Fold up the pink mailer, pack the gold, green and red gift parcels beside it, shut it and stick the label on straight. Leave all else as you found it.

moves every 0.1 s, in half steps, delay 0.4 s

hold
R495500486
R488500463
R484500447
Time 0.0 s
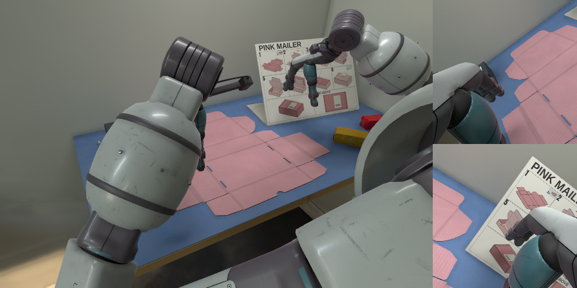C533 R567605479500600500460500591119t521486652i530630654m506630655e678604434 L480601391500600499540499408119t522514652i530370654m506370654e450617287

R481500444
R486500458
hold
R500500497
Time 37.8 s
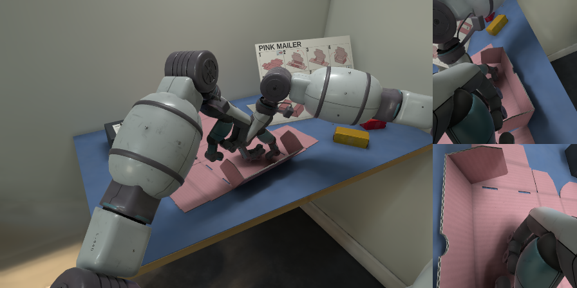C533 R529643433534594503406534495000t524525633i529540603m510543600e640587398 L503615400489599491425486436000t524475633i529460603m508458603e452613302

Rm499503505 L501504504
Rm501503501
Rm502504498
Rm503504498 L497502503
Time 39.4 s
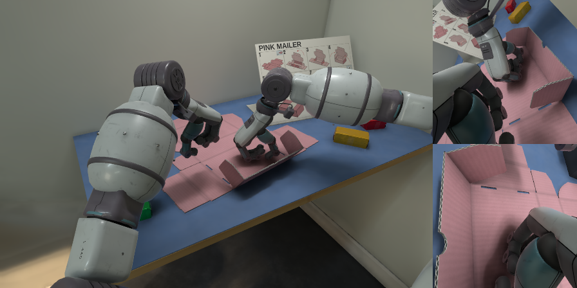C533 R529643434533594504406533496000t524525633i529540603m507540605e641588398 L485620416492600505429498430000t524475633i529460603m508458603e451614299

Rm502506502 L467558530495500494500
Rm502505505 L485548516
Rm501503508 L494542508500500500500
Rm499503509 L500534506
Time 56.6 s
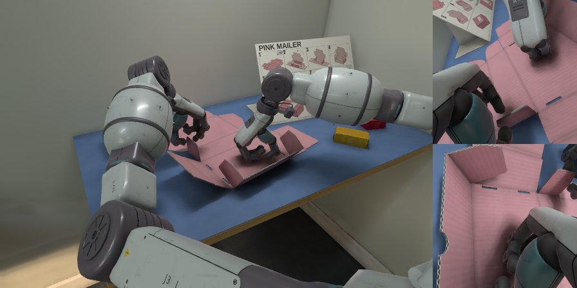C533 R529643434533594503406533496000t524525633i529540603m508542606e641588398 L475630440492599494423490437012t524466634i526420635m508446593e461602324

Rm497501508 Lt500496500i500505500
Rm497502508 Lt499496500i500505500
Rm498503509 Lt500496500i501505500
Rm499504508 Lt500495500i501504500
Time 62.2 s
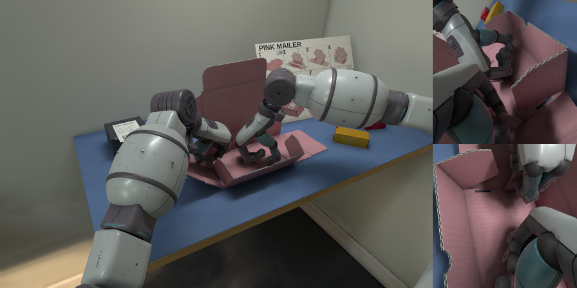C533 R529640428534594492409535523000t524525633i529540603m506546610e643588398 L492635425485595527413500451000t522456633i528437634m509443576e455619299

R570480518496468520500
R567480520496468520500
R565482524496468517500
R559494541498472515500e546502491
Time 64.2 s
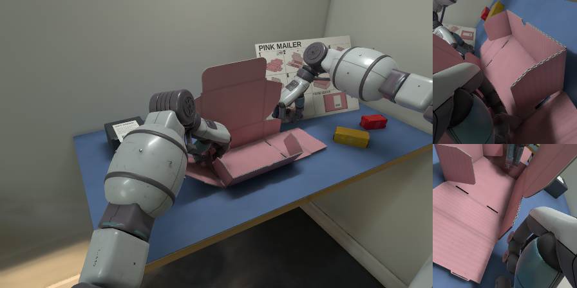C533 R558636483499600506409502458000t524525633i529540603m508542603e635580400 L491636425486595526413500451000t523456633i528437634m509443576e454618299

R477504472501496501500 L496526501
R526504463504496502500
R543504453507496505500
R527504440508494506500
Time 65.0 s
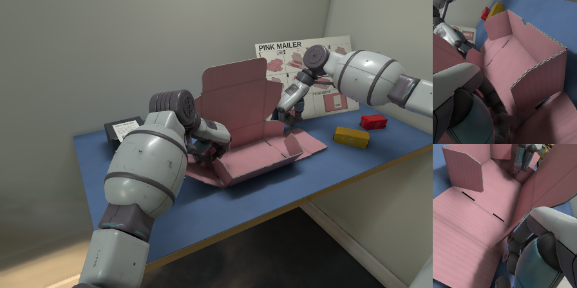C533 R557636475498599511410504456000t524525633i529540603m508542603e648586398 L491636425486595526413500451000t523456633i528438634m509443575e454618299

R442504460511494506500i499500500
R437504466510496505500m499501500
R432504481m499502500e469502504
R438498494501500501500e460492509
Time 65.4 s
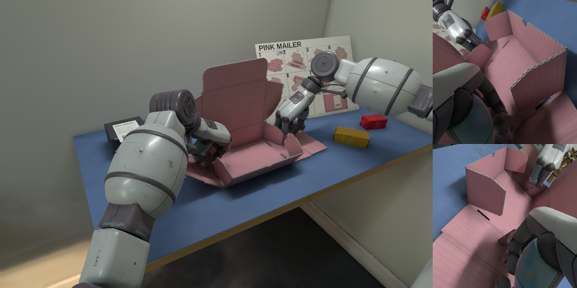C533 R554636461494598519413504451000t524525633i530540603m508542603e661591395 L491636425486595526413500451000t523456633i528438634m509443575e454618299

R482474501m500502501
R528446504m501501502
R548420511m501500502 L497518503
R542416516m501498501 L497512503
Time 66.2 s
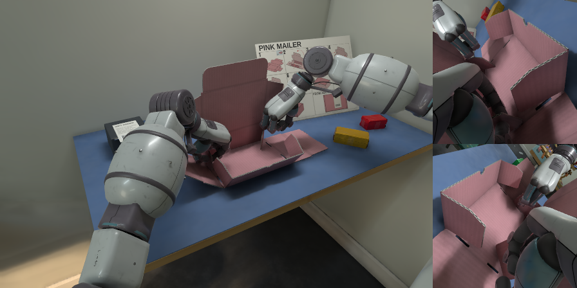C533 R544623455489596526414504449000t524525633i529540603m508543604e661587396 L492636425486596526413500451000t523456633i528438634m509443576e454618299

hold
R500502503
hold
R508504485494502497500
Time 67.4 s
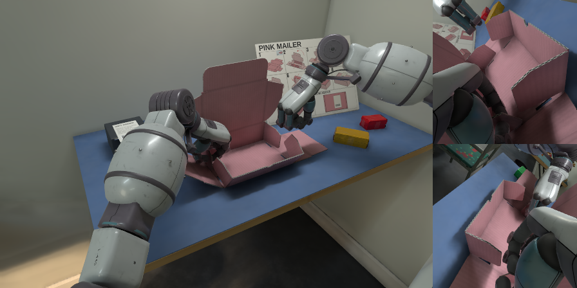C533 R554621440503599512411508456000t524525633i529540603m508542603e668586395 L491635425486596526413500451000t523456633i528438634m509443576e454618299

R489524526
R489528526i501502503m500502500
R489534526i501503506
R488540522i501505508m500499500
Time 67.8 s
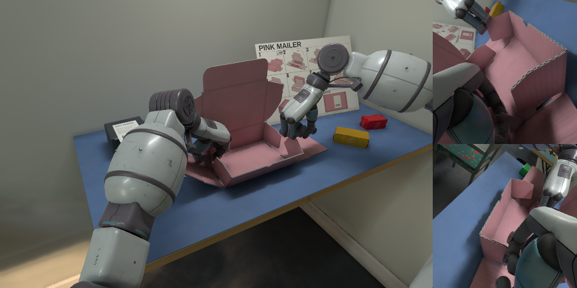C533 R555627439506600507410508457000t524525633i529539602m508542602e668588394 L491635425486596526413500451000t523456633i528438634m509443576e454618299

R489544518i500506509m500499500
R491536517i499506508
R491528517i499504506
R495528515i499502502m500502504 L497512503
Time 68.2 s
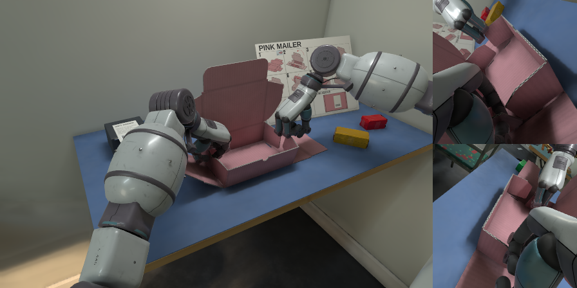C533 R553629444505600506410507457000t524525633i529539602m508543602e664589395 L491635425486596526413500451000t523456633i528438634m509443576e454618299

R497528511i499498498m500503507
Ri500496493m500505510
Ri501495492m500505511
Ri503495491m499505511
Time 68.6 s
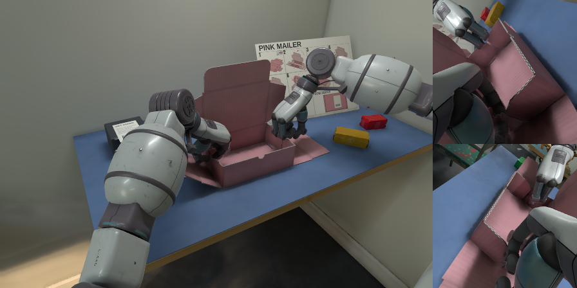C533 R551631446504600506410507457000t524525633i528543608m508540599e661590395 L491636425486596526413500451000t523456634i528438634m509443576e454618299

Ri503497495m499505511
Ri502500500
Ri500504508
Ri498505510m500506508
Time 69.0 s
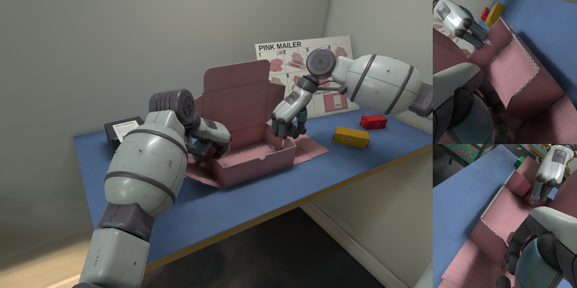C533 R551631447504600508410507456000t524525633i529537599m508540601e661590395 L491636425486596526413500451000t523456634i528438634m509443576e454618299

R495530507506500497500i497505510
R491532508514502501500i498506509m501507505e514508495
R491532508517502504500i499506507m501506504e522508494
R493532507518500505500i500505504m502505504
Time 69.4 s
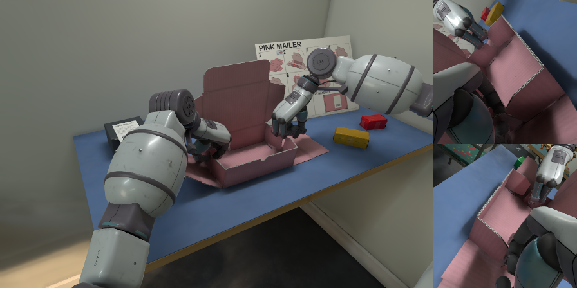C533 R551631447503600508410506457000t524525633i531538600m507541603e661590395 L491636425486596526413500451000t523456634i528438634m509443576e454618299

R495534507511500501500i500502499m501502504
Ri501499496m500498502
R498534504502500496500i502497494m498495501
Ri502496495m497494500
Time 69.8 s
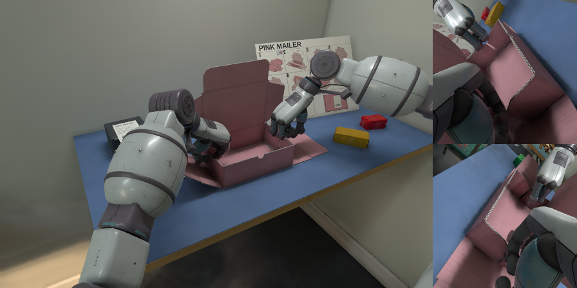C533 R549631448497598520410506458000t524525633i528542607m509545603e667591394 L491635425486596526413501451000t523456634i528438634m509443576e454618299

Ri503496497m497496501
Ri502497502m498500502
Ri500501506m500505504
Ri498505510m502507503
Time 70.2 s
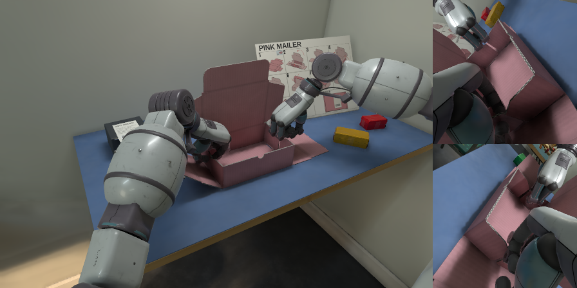C533 R549631447496597522410506458000t524525633i529540600m508540602e667591394 L491636425486596526413501451000t523456634i528438634m509443576e454618299

R503526506i497506509m503507502 Lt502489495i501508495m500501502
R500524506i498506507m503507504 Lt500498499i500502499m500500501
R498524504i498507505m502506506 L497510503t500501500i500499500
Ri499506502m500504509 L497506503
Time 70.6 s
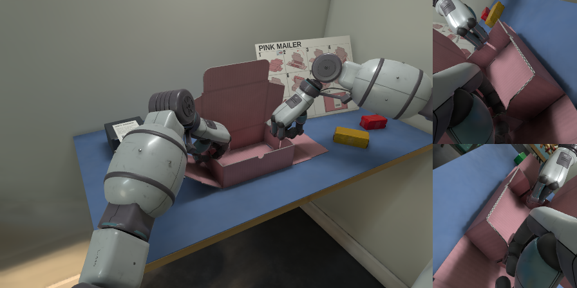C533 R549632448497597522410507458000t524525633i531536601m506539600e667591394 L491636425486596526413500451000t523456634i528438634m509443576e454618299

Ri500504499m499502507 L497490503t500501499i500499500
Ri502501497m498499504 L498464504i500499500
Ri502497496m497496502 L497438503t501504499i500495500m500501502
Ri502494496m497495500 L496424498496500498500t501507500i498488501m500501506
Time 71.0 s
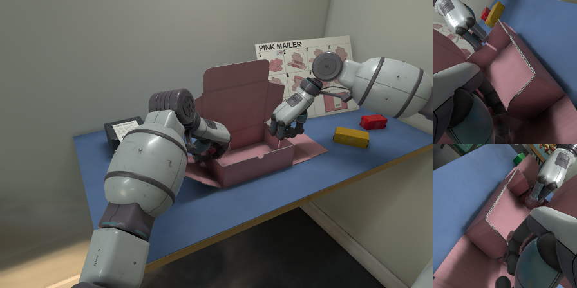C533 R549631448496598522410506458000t524525633i527542606m510545601e667591394 L491635425486596525413500451000t522458634i528437634m508443576e454618299

Ri502493498m497495500 L489424491490500495500t501509500i498486501m500501507
Ri502494498m500498501 L477434475479500489500t501508501i498488500m500500507
Ri500497502m502502503 L465446461471502486500t501503500m500500507
Ri498501505m503506505 L460452456468502483500t501500500m500500507
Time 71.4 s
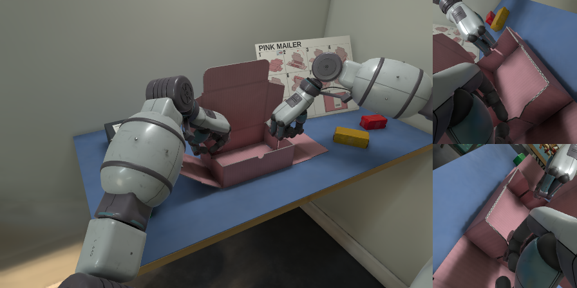C533 R549631448496597522410506457000t524525633i529542602m507542602e667591394 L491626425487596525413501451001t523460633i528433634m508444578e453615301

Ri497506507m503507503 L466460463472502484500t500498500m500501506
Ri498507504m502507503 L481480482482502492500t500497500m500501504
Ri498507502m501507504 L493500498492500497500m500501502
Ri500507502m500505506
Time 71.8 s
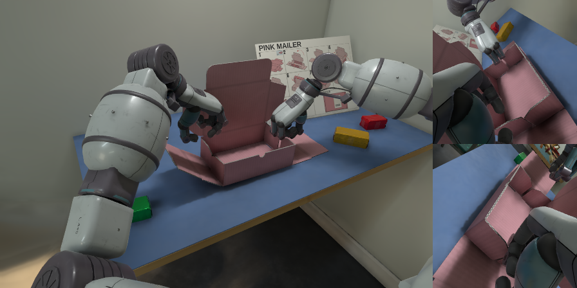C533 R549632448497597523410507457000t524525633i530535601m507538600e667591394 L486611417494599510413500452016t524468633i526419635m508444588e450607305

Ri501506501m499503508
Ri502503502m497500505
Ri502498502m497497502
Ri502494499m497494500
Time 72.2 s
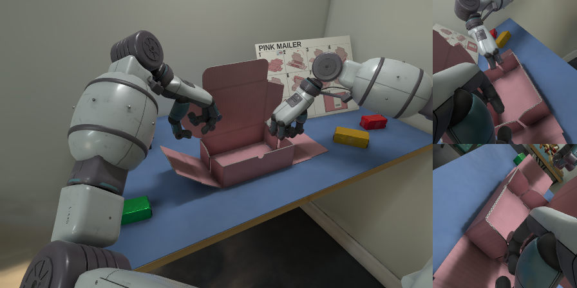C533 R549631448496597522410506458000t524525633i527541603m509545601e667591394 L483607413500600500412501452013t524465633i526419635m509446593e448603306

Ri502493498m499493498
Ri501493498m501495498
Ri499496500m503499499 L500502503
Ri497500502m503505502
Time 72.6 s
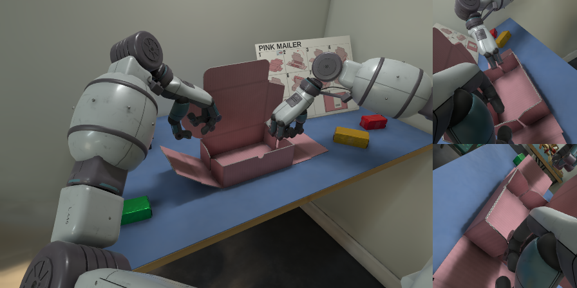C533 R549631448496597522410506457000t524525633i529542604m507543603e667591394 L483607413500600500412500452012t524465633i526419635m509446593e448603306

Ri497506504m503507502
Ri498507502m502507502
Ri499507502m500507503
Ri500507502m498505506
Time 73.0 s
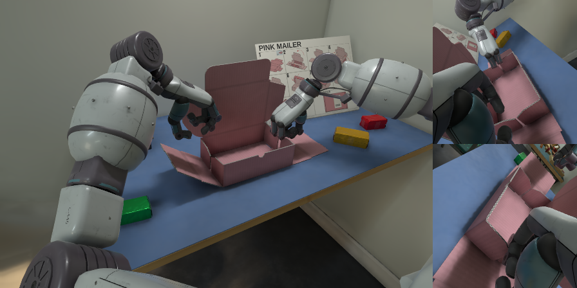C533 R549632448497597522410507458000t524525633i529534601m508537599e667591394 L483607413500600500412500452012t524465633i526419635m509446593e448603306

Ri501506504m497504510
Ri502504506m497502508
Ri502500505m498500505
Ri502497502m499496501
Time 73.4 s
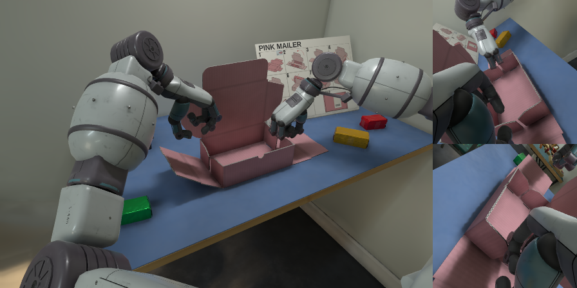C533 R549631448496598522410506458000t524525633i527540601m510544599e667591394 L483607413500600500412500452012t524465633i526419635m509446593e448603306

Ri502493498m501493498
Ri501493498m503493497
Ri499494497m503495494
Ri497498498m503501496
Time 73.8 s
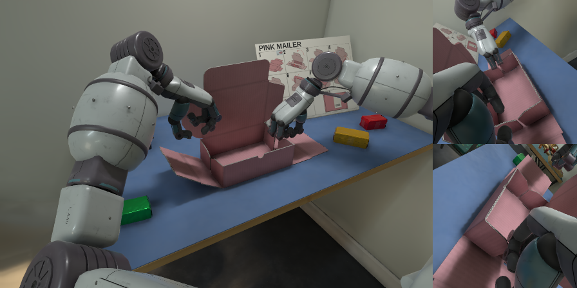C533 R549631448496598522410506458000t524525633i530542606m506544606e667591394 L483607413500600500412500452012t524465633i526419635m509446593e448603306

Ri497504500m502506501
Ri498507502m501507502
Ri498507502m499506504
Ri500507503m497505506
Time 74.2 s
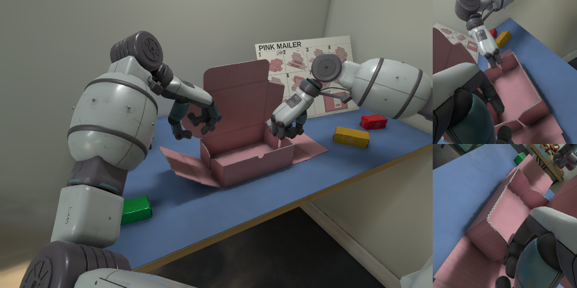C533 R549632448497598522410507458000t524525633i530534601m509536599e667591394 L483607413500600500412500452012t524465633i526419635m509446593e448603306

Ri501506505m497504510
Ri503505508m497504510
Ri503502508m498503509
Ri502499505m500501506
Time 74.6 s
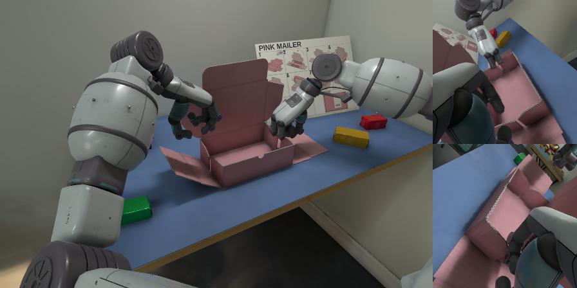C533 R549631448497598522410506458000t524525633i527540600m510542597e667591394 L483607413500600500412500452012t524465633i526419635m509446593e448603306

Ri501496501m502498502
Ri500494497m503495497
Ri498494495m503495493
Ri497496494m504496491
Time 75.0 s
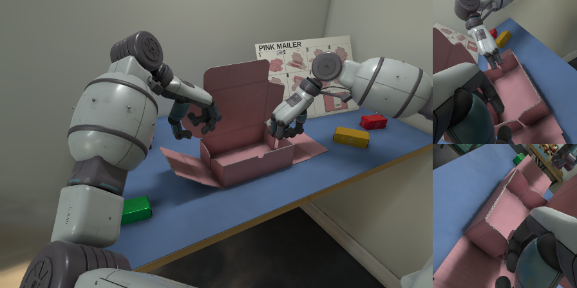C533 R549631448496598522410506458000t524525633i530543606m506545606e667591394 L483607413500600500412500452012t524465633i526419635m509446593e448603306

Ri497500496m503500494
Ri498505501m500505500
Ri499507502m497506504
Ri500506504m496505507
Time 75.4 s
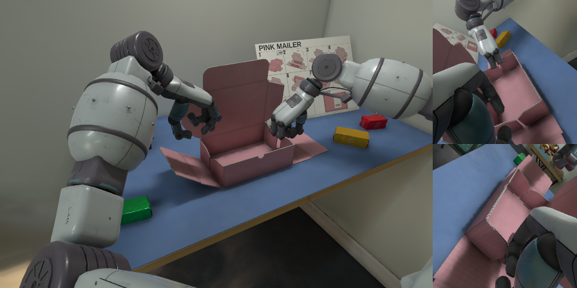C533 R549632448496598522410506457000t524525633i530536602m509538600e667591394 L483607413500600500412500452012t524465633i526419635m509446593e448603306

Ri502505506m497504511
Ri503504510m498504510
Ri503505510m499505511
Ri502503508m501503509
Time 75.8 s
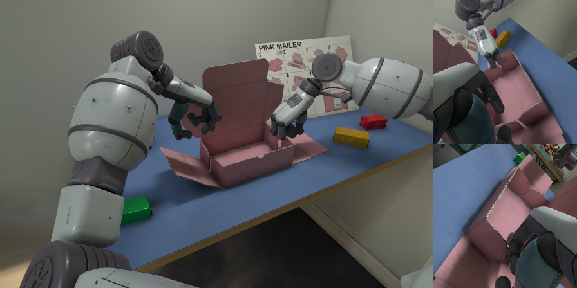C533 R549632448497597522410506458000t524525633i527539598m509541596e667591394 L483607413500600500412500452012t524465633i526419635m509446593e448603306

Ri501500505m502501506
Ri499496500m503498500 Li500500501
Ri497494495m503495492 L498504504t500504506i498494508
Ri497495491m503496490 Lt500517516i496479518
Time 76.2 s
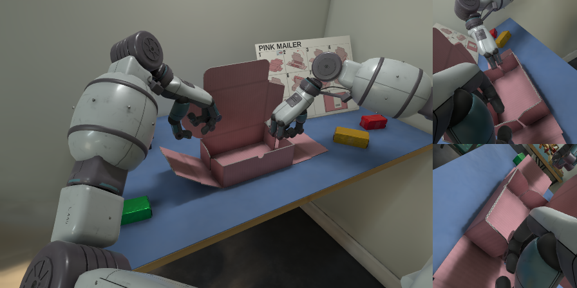C533 R549631448496598522410506458000t524525633i531543607m506545607e667591394 L483607413500600500412500452012t524465633i526419635m509446593e448603306

Ri497497491m502497490 Lt501532519i496462517
Ri497502496m499501495 Lt499540512i498462508
Ri499506502m497504502 Lt499529504i500478501
Rm496504508 Lt497516499i500490498
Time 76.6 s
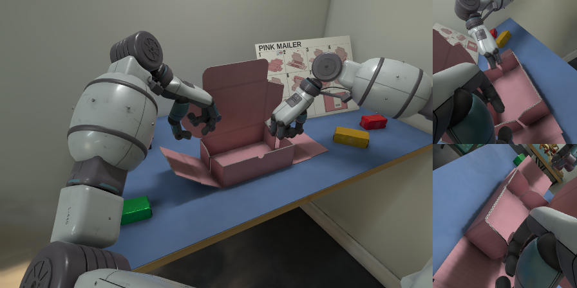C533 R549631448496598522410506457000t524525633i529537604m509540602e667591394 L483607413500600500412500452017t524467637i524414641m509446593e448603306

Ri503505508m497503511 Lt498507498
Ri503504510m498504511 Li500498499
Ri503505510m500505511
Ri502504509m502505510
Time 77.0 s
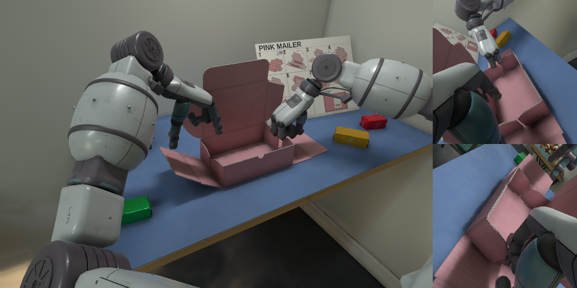C533 R549632448497597522410507458000t524525633i526538597m508540595e667591394 L483607413500600500412500452079t523509653i521374654m508446593e448603306

Ri501502507
Ri500498502m502501502 L492504500t500492501i500510502
Ri497496497m503498495 L475508490502500496500t500489501i500513502
Ri497495491m503496490 L458510481503500494500t500487501i500514501
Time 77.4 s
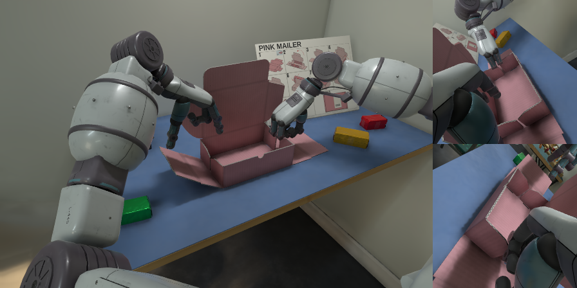C533 R549631448496598522410506458000t524525633i530542606m506543606e667591394 L483607413500600500412500452085t522513652i521371653m508446593e448603306

Ri497496490m503496490 L453510478505500493500t500489500i500512500
Ri497499493m500497491 L454510477503500492500t500489500i500511500
Ri499503499m497499497 L454510477502500493500t500489500i500510500
Ri501506504m496502506 L456510478502500493500t500489500i500510500
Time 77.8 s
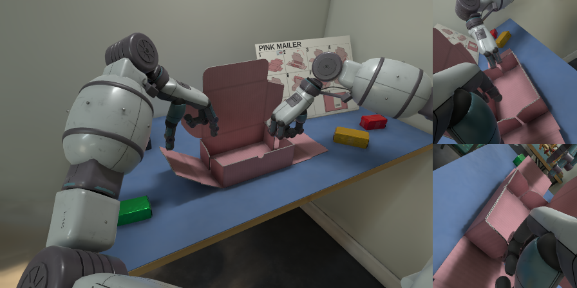C533 R549631448496598522410506457000t524525633i529539605m509543605e667591394 L480608411502600501412502452070t522505653i521382654m509446593e447604304

Ri503505507m497503511 L454508479505500493500t500489500i500511500
Ri503504510m498504511 L454510477505500493500t500489500i500505500
Ri503504510m500504511 L453510475502500493500t500497500i500505500
Ri502505510m501505510 L454512477502500493500t500497500
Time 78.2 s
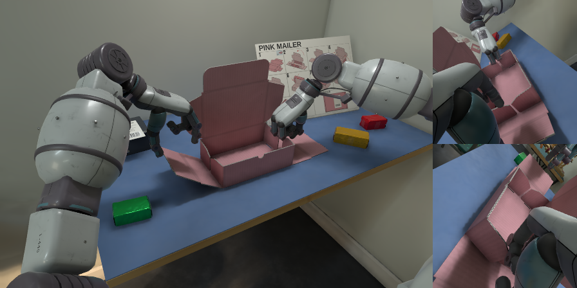C533 R549632448497597522410506457000t524525633i526537595m508539593e667591394 L470609405507600504413508452050t522491653i521396654m508446593e444605296

Ri501505509m502506509 L454510479502500493500t500501500i500501500
Ri499502506m502505504 L453510478502500493500t500492499i501508499m500500498
Ri498499501m502503498 L453510478505500493500t500499500i500501500m500500501e487496468
Ri497496495m503499493 L463514483503500494500t500497500i500503500m500500501
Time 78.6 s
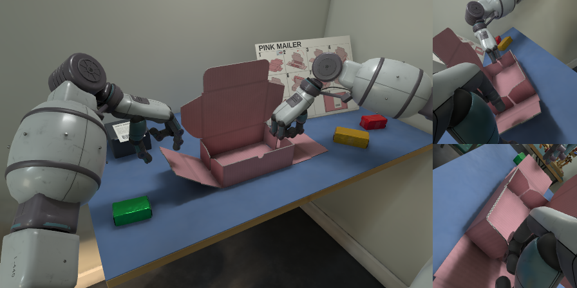C533 R549631448496598522410506458000t524525633i530541604m506541604e667591394 L461610400513599507413514452036t522481653i521404654m509446593e441606289

Ri497495490m502496490 L479522492t500501501i500497501m500500501
Ri496496490m500496492 L497528503
Ri497499493m497495495 L504530507i500498500
Ri500503500m497497502 L504528504
